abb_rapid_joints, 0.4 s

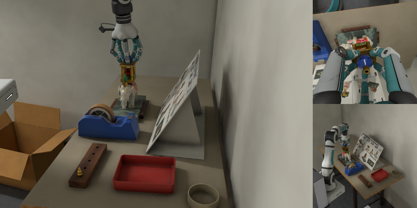R joints -32 27 85 4 61 12, 575 344 233, 7 12 -99, 95 31 11, 50, tips 0 -33 147, 32 -10 147, 19 27 146, -20 27 147, -31 -10 146. Torso joints 610. Camera 623 -812 547, 6 91 -41, 100 -6 1
MoveAbsJ [-32.2,26.8,84.6,4.2,61.2,12.2], vmax, fine, tool0;
g_MoveTo 50.0;
Set_thumb [0.0,-32.7,146.6];
Set_index [31.7,-10.3,146.8];
Set_middle [19.2,26.8,146.4];
Set_ring [-19.7,26.9,146.6];
Set_little [-31.0,-10.1,146.2];
Set_torso [610.1];

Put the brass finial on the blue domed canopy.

MoveAbsJ [-32.1,26.1,83.2,4.1,63.3,12.3], vmax, fine, tool0;
g_MoveTo 49.4;
Set_thumb [0.0,-31.8,146.6];
Set_index [30.4,-9.8,146.8];
Set_middle [19.5,27.0,146.4];
Set_ring [-19.2,27.0,146.5];
Set_little [-31.2,-10.3,146.1];
